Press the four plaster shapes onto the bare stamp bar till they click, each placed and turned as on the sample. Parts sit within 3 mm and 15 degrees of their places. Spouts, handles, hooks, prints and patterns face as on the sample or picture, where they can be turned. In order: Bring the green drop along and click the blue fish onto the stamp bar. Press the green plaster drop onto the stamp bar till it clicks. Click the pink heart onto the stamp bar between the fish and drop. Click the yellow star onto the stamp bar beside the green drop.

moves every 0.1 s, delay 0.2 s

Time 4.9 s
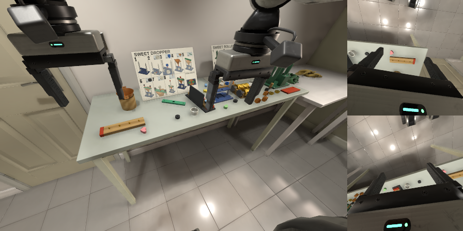C540 R538545312500600500403500476110e602486278 L455537307500600500403500475110e400493261

hold
R500497500 L500497500
R500490500e500491500 L500491500e500491500
R500482500e500482500 L500483500e500482500
R500478500e500478500 L500477500e500478500
R500476500e500478499 L500475500e501478500
R500477500e500479499 L500477500e501479500
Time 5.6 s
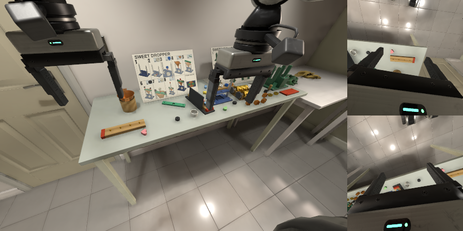C540 R538544313500600500403500476110e602487278 L455536307500600500403500475110e400494260

R500482500e500481500 L500482500e500481500
R500489500e500483502 L500489500e499484501
R500496500 L500496500
hold
hold
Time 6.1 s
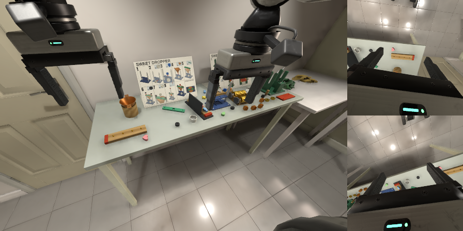C540 R538545313500600500403500476110e602487278 L455537307500600500403500476110e400493261

hold
hold
B500500498
B500500491
B500500480
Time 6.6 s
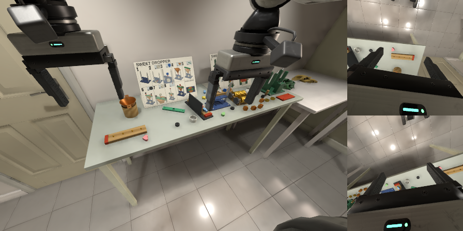C540 R538545313500600500403500476110e602486279 L455537307500600500403500475110e400493261

R501500500 L501500500 B500500467
B500500456
B500500446
R501500499 L501500500 B500500439
B500500433
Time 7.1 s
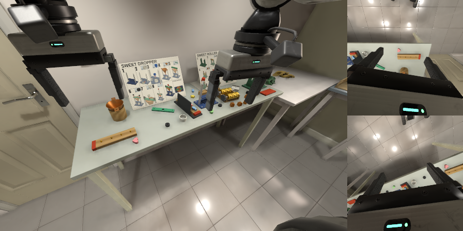C540 R539545313500600500403500476110e601486280 L455537307500600500403500475110e399493258

B500500428
B500500425
B500500425
B500500427
B500500431
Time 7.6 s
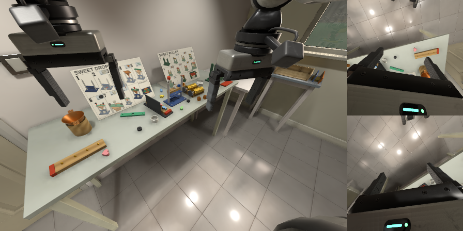C540 R539545312500600500403500476110e601486281 L455537307500600500403500475110e399493258

B500500437
B500500444
B500500453
B500500463
B500500475
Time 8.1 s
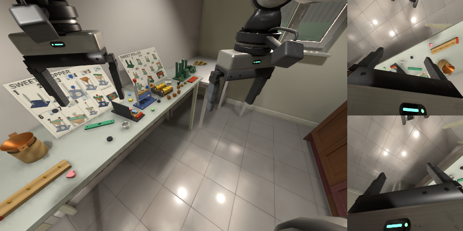C540 R539545312500600500403500476110e601486280 L455537307500600500403500475110e400493259

R499500501 L499500500 B500500487
R498500501 B502500496
B508500498
L499500500 B517500495
B527500490
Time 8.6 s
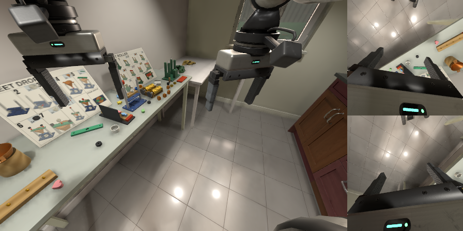C540 R538545313500600500403500476110e602486278 L455537307500600500403500475110e400493261

B536500487
B543499485
B549499483
B555499481
B560499479
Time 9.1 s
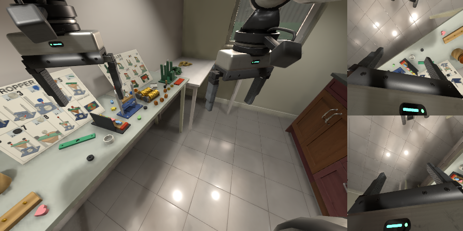C540 R538545313500600500403500476110e602486277 L455536307500600500403500475110e401493257

R500500501 B564499477
R501500500 B566498476
L501500501 B567498476
B567498476
B566499477
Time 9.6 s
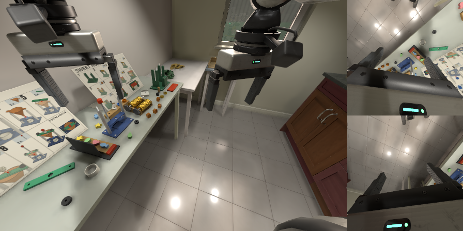C540 R539545312500600500403500476110e602486276 L455537307500600500403500475110e401493256

B564499478
B560499479
B555499480
B550499482
B543499485
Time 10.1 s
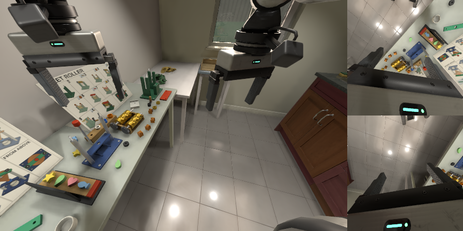C540 R539545312500600500403500476110e603486276 L455537307500600500403500475110e401493257

R499500500 L499500499 B535500488
B527500490
R500499498 B519500493
B510500496
hold
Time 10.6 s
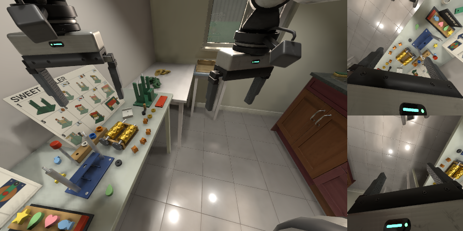C540 R538545312500600500403500476110e602486277 L455537307500600500403500475110e401493259

hold
hold
hold
hold
B501500505
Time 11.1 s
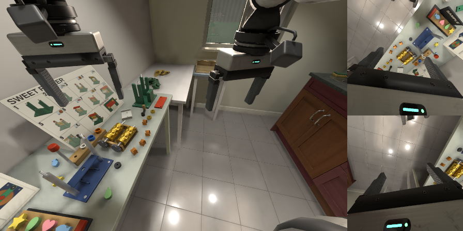C540 R538545312500600500403500476110e602486279 L455537307500600500403500475110e400493261

B502500519
B504500534
B505500539
B504500532
R500500500 B502500515
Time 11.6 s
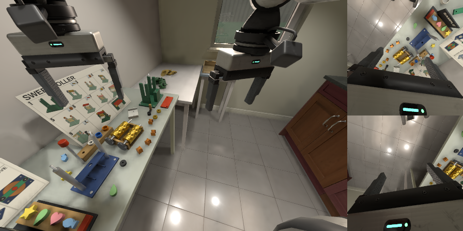C540 R538545312500600500403500476110e603486277 L455537307500600500403500475110e401493262

R501500499
hold
hold
hold
hold
